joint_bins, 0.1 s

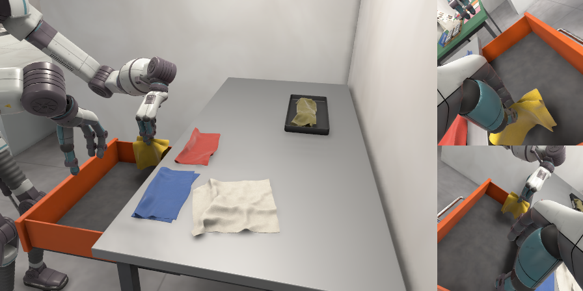R joints 88 61 -76 95 114 -70 -65, 661 -285 1002, -1 1 -100, -1 100 1, 70, tips 21 13 153, 30 103 155, 5 103 154. L joints 52 27 -32 95 71 -86 -53, 668 86 888, 3 -1 -100, -1 100 -1, 0, tips 22 -50 152, 24 -70 154, 9 -56 79. Torso joints 516. Base. Camera 1188 -982 1435, -22 87 -44, 97 24 0

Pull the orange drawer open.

128 129 128 128 128 128 128 150 128 128 128 128 128 128 128 128 128 127 128 127 127 126 130 126 0 128 128 128 128 128 128 128 128 128 128 128 128 128
